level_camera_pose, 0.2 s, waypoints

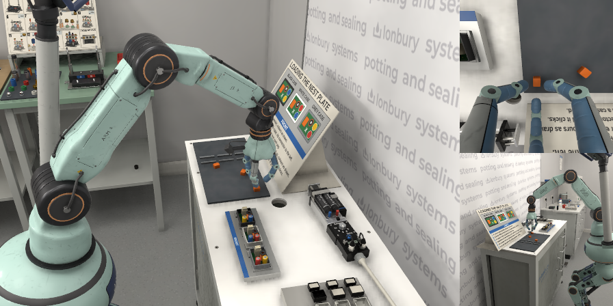R 83 793 1112, -1 100 0, 32 0 95, 31, tips 0 -24 146, 20 12 146, -20 11 146. Base. Camera 845, 0 53 85, 100 0 0
R521698528499600500532500595031t500500500i500500500m500500500 B500500500

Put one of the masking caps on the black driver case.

R521703528499600500532500595033t500499500i501501500m499501500
